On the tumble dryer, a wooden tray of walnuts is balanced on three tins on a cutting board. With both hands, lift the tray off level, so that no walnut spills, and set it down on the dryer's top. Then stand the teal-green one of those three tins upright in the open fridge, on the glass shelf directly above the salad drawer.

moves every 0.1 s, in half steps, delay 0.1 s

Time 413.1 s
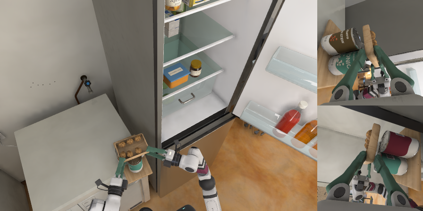C552 R491744365406500533500600500021e571797345 L462744353516500599500400500021e425794285

R556490472500504500500 L554490481502522500500
R558492472 L554492481500522500500
R558496470500502500500 L556496483500522500500
R558498472500504500500 L556498483500524502500
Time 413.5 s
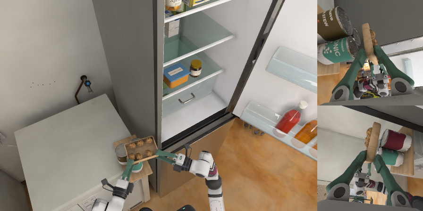C552 R503743359406500535500600499021e580796346 L473742350529500596500400500021e428792282

R556498472502504500500 L556500483500524502500
R556498470500504500500 L554500483500524500500
R554500471500506500500 L552500485500524500500
R549500476500506500500 L549500488500522500500
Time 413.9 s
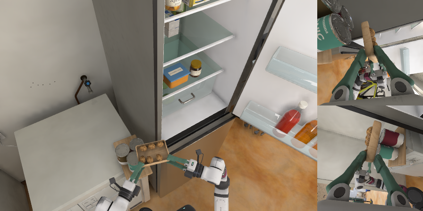C552 R517742352408500540500600500021e591795345 L486742346547500588500400500021e429791282

R536500484 L535500490500518500500
R520498488 L521500494500512500500
R507498495500500500500 L510500498
hold
